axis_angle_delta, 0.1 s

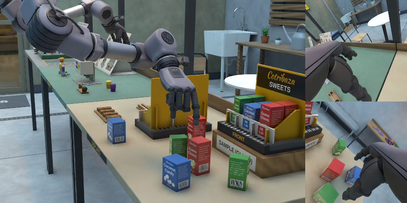R 304 -652 157, -8 -7 -99, -24 -97 9, 58, tips 15 -3 125, 25 97 126, 5 43 74, -11 40 66, -27 37 59. L 687 99 252, 23 -4 -97, -83 -54 -17, 96, tips 15 12 123, 26 -105 124, 5 -106 125, -16 -106 122, -40 -102 103. Base. Camera -436 -1341 460, 65 72 -25, 74 -67 1

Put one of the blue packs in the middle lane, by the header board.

right position: -2.2 -3.0 -1.5; rotation: 0.42 0.90 0.07 6.8; gripper: 5.3; thumb: 0.0 0.4 0.0; index: 0.0 -0.2 -0.1; middle: 0.0 0.0 0.1; ring: 0.0 0.0 -0.1; little: 0.0 0.1 0.0
left position: 0.0 0.0 0.0; rotation: 0.25 0.23 -0.94 0.1
base: 0.0 0.0 0.0
